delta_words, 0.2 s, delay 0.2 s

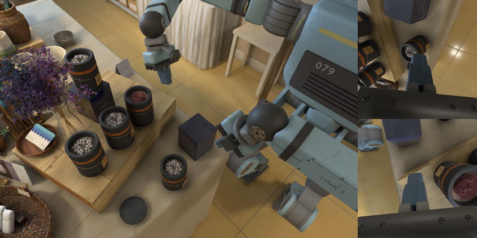R -32 514 580, 22 91 -36, -73 -9 -67, 0. L 129 509 340, -30 89 34, 59 45 -67, 0. Camera 1515, 2 78 63, 100 -2 0

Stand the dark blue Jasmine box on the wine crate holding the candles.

R right 19 down 22 near 8 tipnear 2 cw 25 tipright 8 L right 3 down 38 away 27 tipaway 7 tipleft 6
